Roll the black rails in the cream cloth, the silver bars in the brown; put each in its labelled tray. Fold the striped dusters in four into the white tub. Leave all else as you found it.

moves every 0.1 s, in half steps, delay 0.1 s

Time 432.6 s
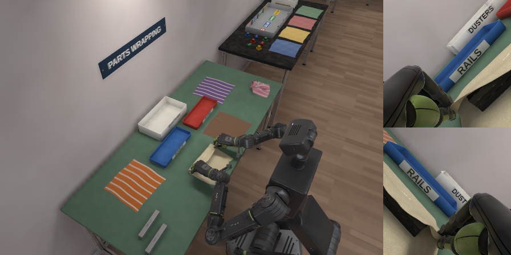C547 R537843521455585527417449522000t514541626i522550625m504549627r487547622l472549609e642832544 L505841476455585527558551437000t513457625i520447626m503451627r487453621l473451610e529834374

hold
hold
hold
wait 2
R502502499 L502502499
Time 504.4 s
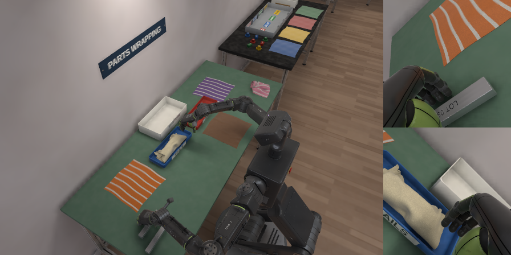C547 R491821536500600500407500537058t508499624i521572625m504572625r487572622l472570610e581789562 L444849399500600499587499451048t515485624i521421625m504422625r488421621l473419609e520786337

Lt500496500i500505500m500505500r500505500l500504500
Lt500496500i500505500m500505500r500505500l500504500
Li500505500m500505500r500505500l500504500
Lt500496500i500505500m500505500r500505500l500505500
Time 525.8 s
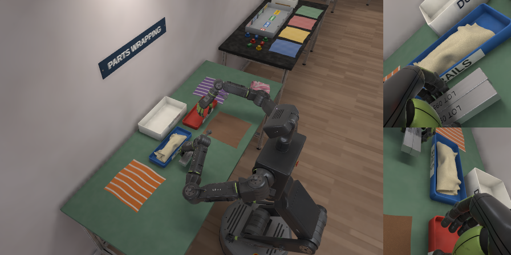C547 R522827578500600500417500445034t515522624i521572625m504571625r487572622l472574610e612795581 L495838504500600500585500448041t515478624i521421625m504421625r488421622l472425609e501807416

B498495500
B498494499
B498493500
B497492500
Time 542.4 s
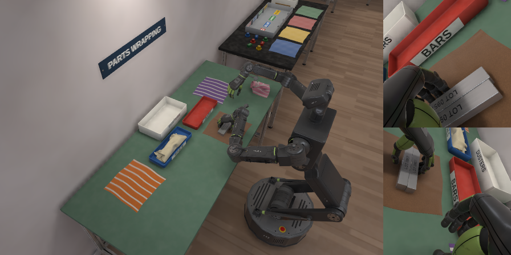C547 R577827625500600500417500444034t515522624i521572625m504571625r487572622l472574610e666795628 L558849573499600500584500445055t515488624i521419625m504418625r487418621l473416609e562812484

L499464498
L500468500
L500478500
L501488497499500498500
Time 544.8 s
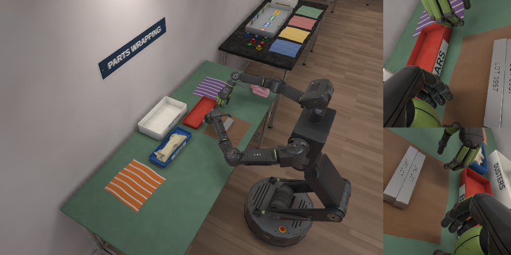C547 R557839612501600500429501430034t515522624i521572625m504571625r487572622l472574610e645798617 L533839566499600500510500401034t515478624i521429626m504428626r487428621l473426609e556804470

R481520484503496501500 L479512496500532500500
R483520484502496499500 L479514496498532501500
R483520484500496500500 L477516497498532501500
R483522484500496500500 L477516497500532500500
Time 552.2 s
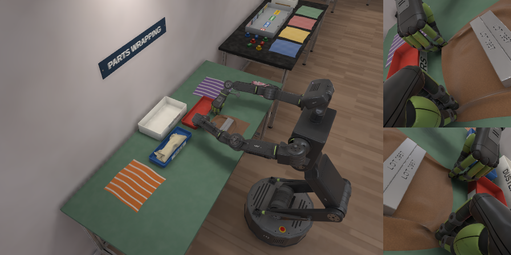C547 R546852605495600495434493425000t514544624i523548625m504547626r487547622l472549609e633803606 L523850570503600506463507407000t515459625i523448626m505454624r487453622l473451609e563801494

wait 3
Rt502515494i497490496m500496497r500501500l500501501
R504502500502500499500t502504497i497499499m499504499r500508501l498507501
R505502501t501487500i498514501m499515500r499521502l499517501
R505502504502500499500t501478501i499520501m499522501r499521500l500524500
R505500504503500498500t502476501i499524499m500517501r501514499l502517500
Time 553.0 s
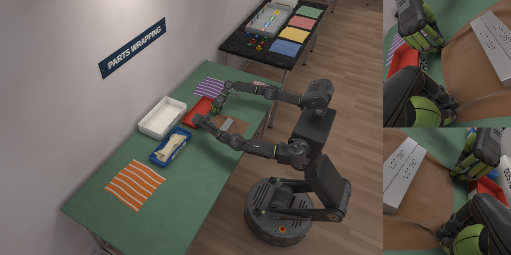C547 R547852605496600496434494425006t515537623i522557626m503560625r486564623l470564610e633803606 L523850570503600506463507407000t515459625i523448626m505454624r487453622l473451609e563801494

R507502503t501481501i499521498m501512500r501508498l502508499
R507502503501500497500t500485500i499509499l501503499
R508504505501500497500i500500501
R507504503502500499500t500492500i500496501r500501500
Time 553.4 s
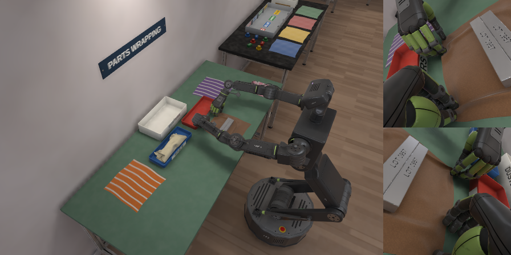C547 R548852606498600497434496425039t515519623i521575625m504572625r487572621l472573609e633803606 L523850570503600506463507407000t515459625i523448626m505454624r487453622l473451609e563801494

R508504505502500499500t500502501i500501501m500499500r500497500l500497500
R508504505502500499500t501512499i500499499m500497499
R508506505502500499500t501519498i500496499m500495499
R505506501501500497500t500499501i500498500m499500500l501500500
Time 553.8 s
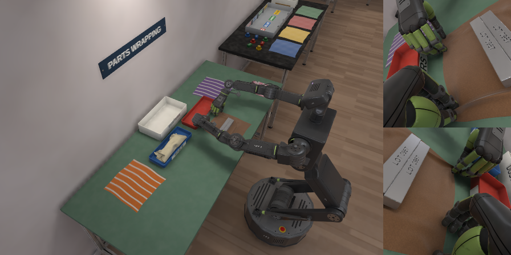C547 R549853607498600499434498425032t515524623i521573625m504570625r487569621l472571609e634803607 L523850570503600506463507407000t515459625i523448626m505454624r487453622l473451609e563801494

R502504499502500496500t500501500i500496500m500499500r500496500l500497500
R502504499505500497500t500503500i500493500m500497500r500495500l500495500
R503506501503500498500t500503499i500495499
Rt500501500i500497500r500497500
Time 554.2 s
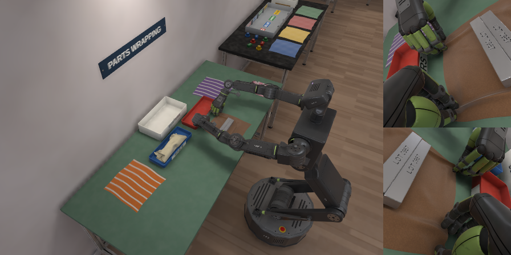C547 R548853607500600501434500425022t516531623i521568625m504567625r487565621l472567609e633802606 L523850570503600506463507407000t515459625i523448626m505454624r487453622l473451609e563801494

Ri500498500r500497500l500497500
R505506501t500497501
Rt500497501i500499500
hold
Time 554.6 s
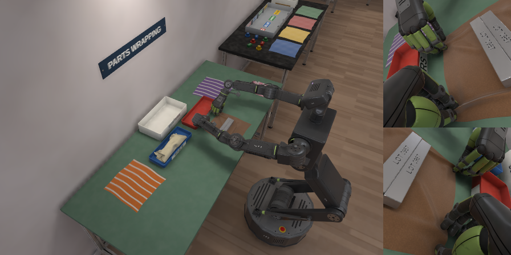C547 R548853607500600500434500425021t515530623i521567625m504565625r487562621l472564609e633802606 L523850570503600506463507407000t515459625i523448626m505454624r487453622l473451609e563801494

Rr500499500
Rt500498500
Rt500498501
hold
Rt500498501
Rt500503499i500497499m500498500l500499500
R503508501t501509498i500493499m500496500
R502506499t501514496i500491498m500495499
R502506499i500491498r500499500
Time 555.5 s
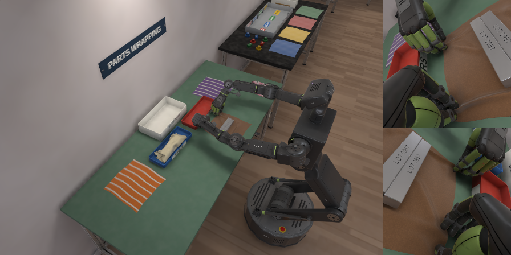C547 R548853607500600501434501425018t516531623i521566625m504564625r487561621l472563609e633802606 L523850570503600506463507407000t515459625i524448626m505454624r487453622l473451609e563801494

R502506499t500508497i500492498m500497499r500498500l501498500
R502506499500500500500t500505499m500497500r500497500
Ri499493499
R503506498l500499500
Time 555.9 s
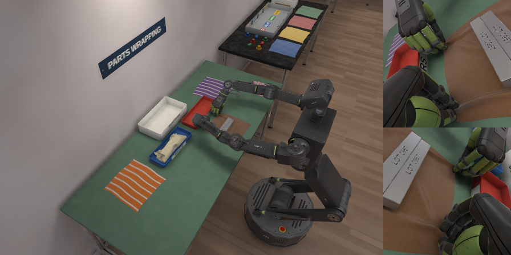C547 R548853606500600500434500425005t515540621i521562624m504559624r487559621l473561609e632802605 L523850570503600506463507407000t515459625i524448626m505454624r487453622l473451609e563801494

R503508498500500500500t501507498i499492499m500498500r500498500l500498500
R502508499i500492498l500497500
R502508499500500500500t502508497i500492498m500498499r500498500
R502508499500500500500t503509497i500492498m500498499r500498500l500498500
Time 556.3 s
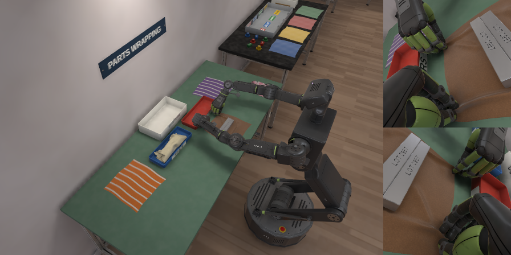C547 R548853606499600499434499425004t514539622i521560625m504557624r487557621l473559609e632802605 L523850570503600506463507407000t514459625i524448626m505454624r487453622l473451609e563801494

R503506501500500500500t502506498
Rl500499500
R505506501500500500500i499494498m500499500r500499500l500499500
Rt501505498l500499500
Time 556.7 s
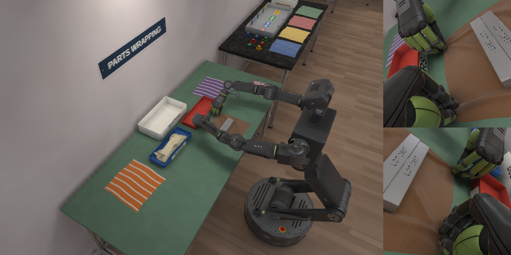C547 R547853606498600498434498425000t515544621i521558624m504555623r487555621l473557609e632802605 L523850570503600506463507407000t514459625i524448626m505454624r487453622l473451609e563801494

Rm500499500l500499500
R504508502r500499500
hold
R504506502m500499500
hold
Rt502506498i500493498
Rl500499500
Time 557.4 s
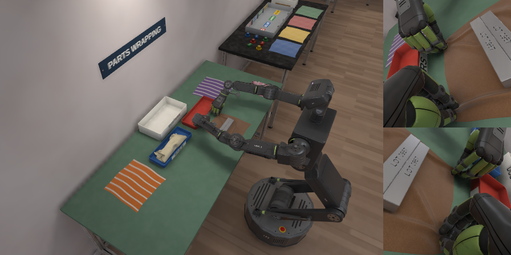C547 R547853606498600498434497425000t515544621i521558624m504553623r487553621l472555609e633803605 L523850570503600506463507407000t514459625i524448626m505454624r487453622l473451609e563801494

hold
Rm500499500r500499500
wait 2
R504500500i499492498 L502500496501500502500
R506494499503500501500 L504494495
R507486496504500502500t501507498l500499500 L505486492500498504500
R509476495505502504500m500499500r500499500 L506476491500498507500
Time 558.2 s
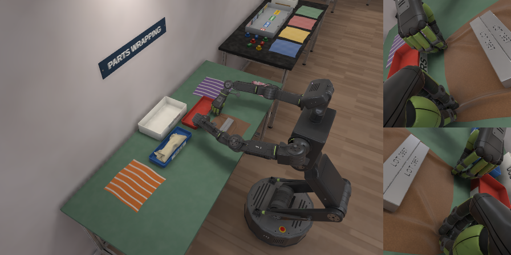C547 R548853606498600499434498425000t515544621i521557625m504553623r487553621l472555609e634803606 L523850570502600507463507407000t514459625i524448626m505454624r487453622l473451609e563802492

R510472494504500507500i500492497 L511474491503500510500
R512474493506498510500t502508497i500491497l500499500 L514476492505502511500
R513476490507498512500m500498500r500499500 L514480492505504511500
R514478489509496511500 L514480492506504513500m500504498
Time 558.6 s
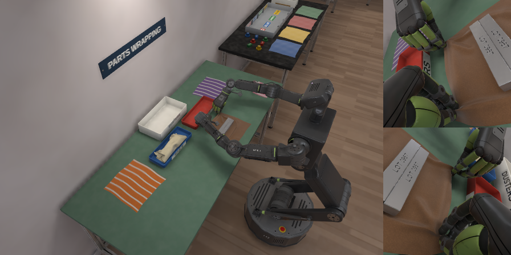C547 R549848605493600503434497425000t515544621i521558625m504552623r488552621l472554609e639804611 L524845569495600508463506407000t514458625i524448626m505454625r487453622l473451609e560804484

R516478488509496511500 L517480490506502513500
R518480487507496512500i499490497r500499500l500499500 L521480488506502513500
R521482488507496512500 L521480488506502513500
R521482488507498512500 L521482488506504513500
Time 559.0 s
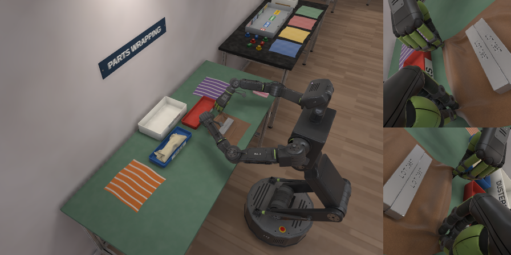C547 R552843603484598509437496423000t515544621i521557625m504551624r487551621l472553609e646805616 L527841567485598512460505408000t514458625i524448626m504454625r487453622l473451609e558807475

R517484490506498510500t501509497 L517486490504504511500
R514490492504498507500 L514490492502502508500
Rm500499500
R503498498t502510496i500490496r500499500l500499500
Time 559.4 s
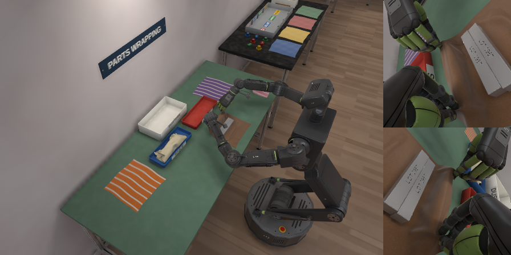C547 R555840601476596513438495421000t515544622i521557626m504551624r487550621l472552609e652806620 L530838565477596516458505409000t514458625i524448626m504454625r487453622l473451609e557808469

Ri500489496m500498499
hold
hold
hold
hold
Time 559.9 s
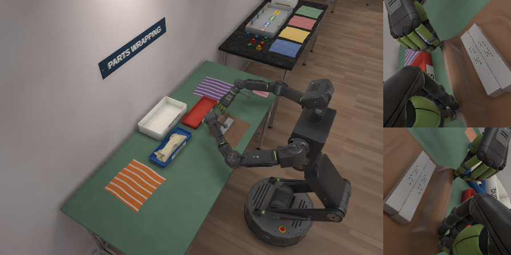C547 R555840601476596513438495421000t516544622i522557626m504550623r487549621l472551609e652806620 L530838565477596516458505409000t514458625i524448626m504454625r487453622l473451609e557808469

hold
L499498498
hold
hold
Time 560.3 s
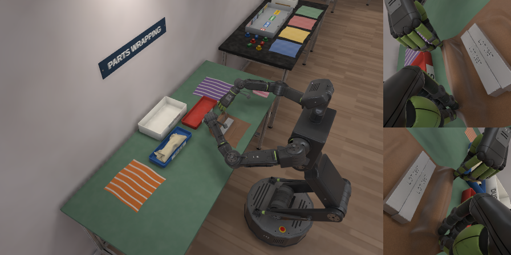C547 R555840601476596513438495421000t516544622i522557626m504550623r487549621l472551609e652806620 L530838565477596516458505409000t514458625i524448626m504454625r487453622l473451609e557808469

hold
hold
hold
hold
hold
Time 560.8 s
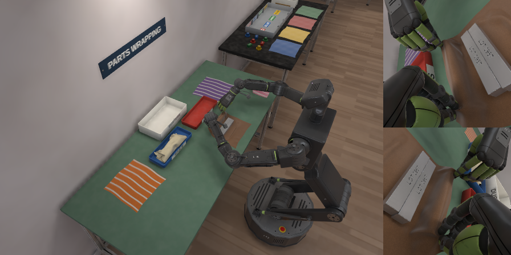C547 R555840601476596513438495421000t516544622i522557626m504550623r487549621l472551609e652806620 L530838565477596516458505410000t514458625i524448626m504454625r487453622l473451609e557808469

hold
hold
hold
hold
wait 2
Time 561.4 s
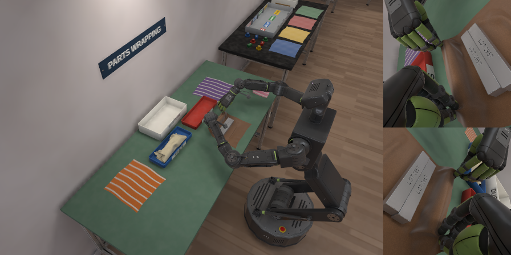C547 R555840601476596513438495421000t516544622i522557626m504550623r487549621l472551609e652806620 L530838565477596516458505409000t514458625i524448626m504454625r487453622l473451609e557808469

hold
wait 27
R507492496505498504500 L509492495503500505500
R514488489510498508500 L515488491504502511500
R521486485513498513500 L522486487508504516500
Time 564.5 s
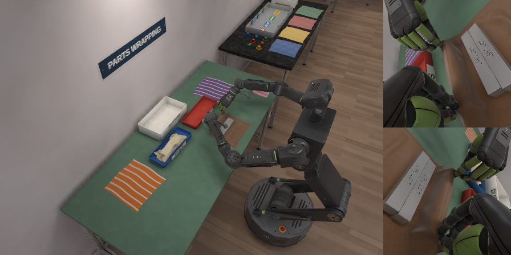C547 R555840601475596514439496421000t516544622i522557626m504550623r487549621l472551609e653806620 L531838565476596517458505410000t514457625i524448626m504454625r487453622l473451609e557808468

R527486483515496517500e536500518 L528486485510504520500e500502461
R529488482515494517500e538500517 L529490482508504521500
R526492482513494518500e536504513 L529492482508506521500
R526496482513494518500 L529494482508506521500
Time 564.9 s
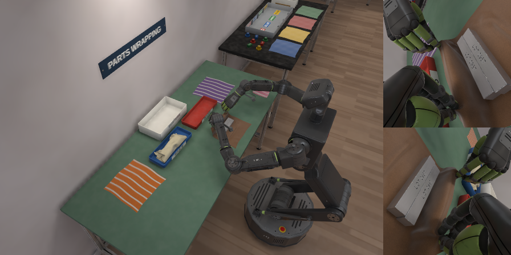C547 R560837598463590523442497419000t516544622i522557626m504550623r487549621l472551609e661806624 L535835562463590523454504411000t514457624i524448626m504454625r487453622l473451609e557809459

R526496482516494518500 L527496483509506523500
R529500482516494518500 L527500483509506523500
R529502482515496517500 L529502482508506521500
R527508483517496516500 L529504482508504521500
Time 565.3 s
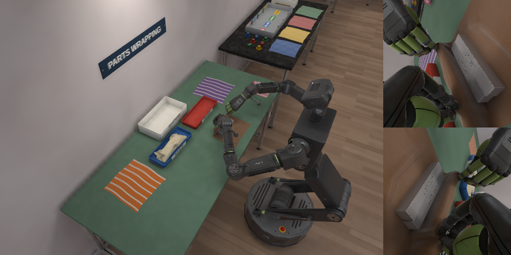C547 R566836594448579532446499416000t516544622i522557626m504550623r487549621l472551609e671809626 L542834558448579532450501414000t514457624i524448626m504454625r487453622l473451609e559812449

R527510483517494516500 L528510481508506521500
R527512483517494516500 L527512483508506521500
R527514483517494516500 L527514483506506522500
R526516484515494517500 L526514484506504522500
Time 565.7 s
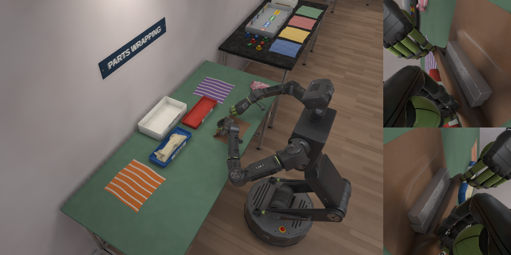C547 R571838591439569538449503414000t516544622i522557626m504550623r487549621l472551609e677811627 L546836555439569538447499415000t514457624i524448626m504454625r487453622l473451609e561815444

R524518486514496515500 L524516486507504519500
R522520487513498513500 L522518487506504517500i496513495
R521520488512498512500 L520520486505502516500
R515516491510498508500 L517518490505502511500
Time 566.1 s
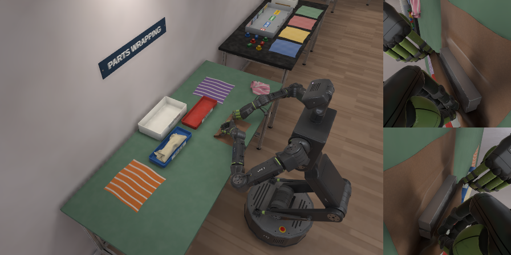C547 R575842588430557543451506413000t516544622i522557626m504550623r487549621l472551609e684816626 L551839552430557543444494417000t514457624i523448626m504454625r487453622l473451609e564819438

R509512492506498506500 L512512493504502507500
R506506494 L505506497502500503500
R503500498501500502500
R502498499 L502498499
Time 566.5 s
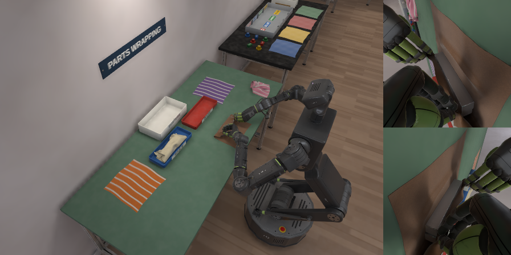C547 R578844586427552545452508413000t516544622i522557626m504550623r487549621l472551609e687819625 L553842551427552545444493417000t513457624i521448626m504453625r487453622l473451609e567823436

hold
hold
hold
hold
R500498500
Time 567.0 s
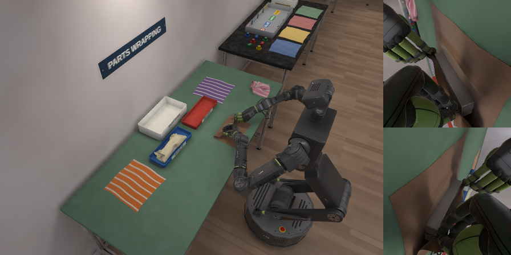C547 R578844586427551545452508413000t516544622i522557626m504550623r487549621l472551609e687819625 L553842551427552545444493417000t513457624i521448626m504453625r487453622l473451609e567823436

R500500500
hold
hold
hold
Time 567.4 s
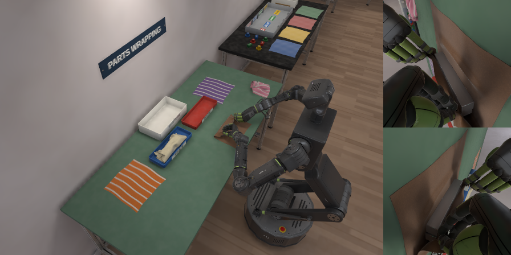C547 R577845586427551545452508413000t516544622i522557626m504550623r487549621l472551609e687819625 L553842551427552545444493417000t513457624i521448626m504453625r487453622l473451609e567823436

R503496501 L502498496t504483493
R504496502t500502499i499496498m500505501r500505501l499505501 L500498493t503492496i499506497m500498499r499494501l498494501
R505498504t500488502i499507500m500511502r499516501l499514501 L498498492t503508500i500491501m500488501r499485501l497483501
R507498503t499479502i499514500m499521502r500520500l500521500 L499500494t502520501i500482501m499478501r500477500l499477500
R508498505t500478502i500515500m500518501r500514500 L500500493499500503500t503521500i500479499m500481501r500484500l501483499
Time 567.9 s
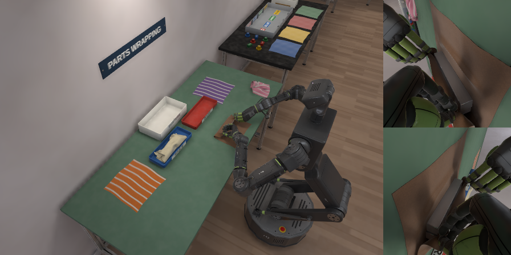C547 R578845587427551545452508413003t516539623i521559625m504557624r487559622l471560610e688818625 L553842550427552545444493417000t513461624i521447626m504446625r486444623l471441610e567822435

R505498504i500510500r501510500l501510499 L500498493i500484498m500486500r501491499
R505498504t500494500r500505500l501504500 L499498494t500506499i500493498r501495499l501495499
R505498504t500499500i500501500l501502500 L499498494t500501500
R507496503 L498498492
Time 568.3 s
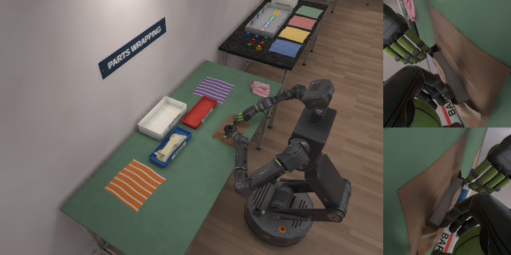C547 R579845588427551545452508413035t515521624i521572625m504572625r487572622l472574609e689818625 L553843549426551545444492417035t515479624i521428625m504429626r487429621l472427609e567822434

R507496503 L500498493
L501498495
hold
hold
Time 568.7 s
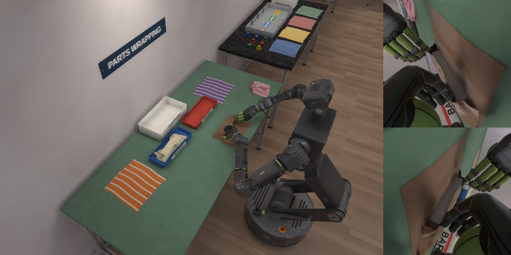C547 R580844589427551545452508413035t515522624i521572625m504572625r487573622l473574609e690817626 L552843548426551545444492417035t515479624i521428625m504428626r488428621l472425609e567821432

hold
R512496493498500497500 L510494494498500497500
R522492487495500491500 L520490486495500491500
R527490483490500487500 L526488482492500486500
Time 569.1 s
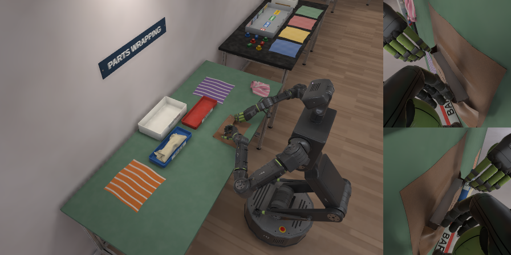C547 R581844588428554544452508413035t515522624i521572625m504572625r487573622l473574609e691816626 L554842547428553544444492417035t515478624i521428625m504428626r488428621l472425609e567821432

R531492481487500482500 L528490481490500480500
R527494483485502479500 L526492482487498475500
R521496485483502475500 L521494485485498472500
R519496486482502474500 L521494488485498472500
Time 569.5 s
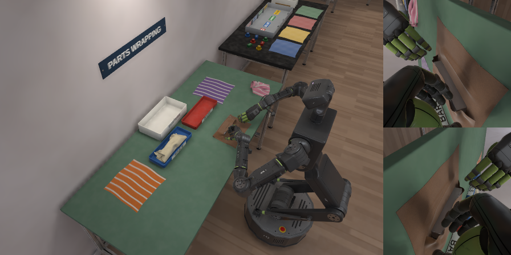C547 R588843584437567539452505412035t515522624i521572625m504572625r487573622l473574609e691813627 L560841543437568538444494418035t515478624i521428625m504428626r488428621l472425609e566817431

R518496487482502474500 L519496489484498474500
R516496488482502474500 L517498490484498474500
R516496488482502474500 L517498490485498472500
R514498489484502474500 L515498491485498472500
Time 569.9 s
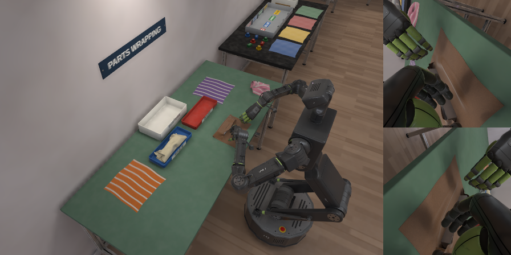C547 R592844581453583529452503412035t515522624i521572625m504572625r487573622l473574609e688809628 L564842540452583529444496417035t515478624i521428625m504428626r488428621l472425609e563813434

R513500490484502474500 L514500489485498472500
R514500489482502474500 L515500491485498472500
R514500489482502474500 L515500491484498474500
R513504490482502474500 L514504492484496474500
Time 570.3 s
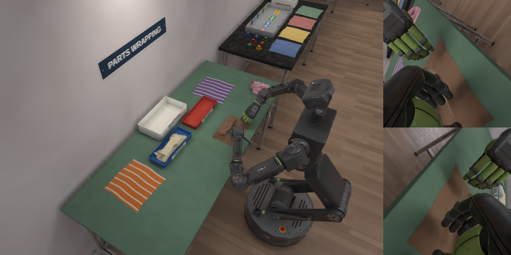C547 R595845579471594518451501413035t515522624i521572625m504572625r487573622l473574609e684808629 L568842538472594518444499417035t515478624i521428625m504428626r488428621l472425609e561812437

R512506488484504474500 L514508492483496473500
R512510488484504474500 L514512492483496473500
R510512489484504474500 L513514490484496474500
R509512492488502479500 L509512492488498479500
